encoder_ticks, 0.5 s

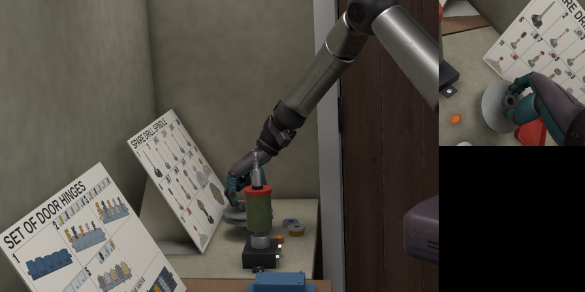R joints -1 50 -3 82 56 39 -96, 646 91 74, 0 0 -100, 60 80 -1, 23, tips 17 27 124, 25 65 125, 7 65 125, -10 43 56, -22 41 51. Torso joints 673. Base. Camera -562 1080 559, 78 -59 -21, -61 -79 -7
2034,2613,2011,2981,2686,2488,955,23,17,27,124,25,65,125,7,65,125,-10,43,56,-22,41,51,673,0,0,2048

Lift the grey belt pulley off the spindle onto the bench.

2054,2664,2042,2978,2716,2446,899,8,20,54,114,22,51,120,6,52,119,-11,42,56,-21,41,52,674,0,0,2048
